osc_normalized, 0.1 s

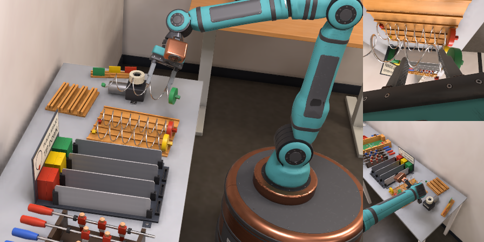R 547 280 950, 6 67 -74, -93 -23 -29, 60. Base. Camera 51 1907 2013, 20 -79 -58, -95 -30 9

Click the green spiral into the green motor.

[0.018, 0.047, 0.020, -0.035, 0.001, -0.106, 0.11, 0.000, 0.000, 0.000]
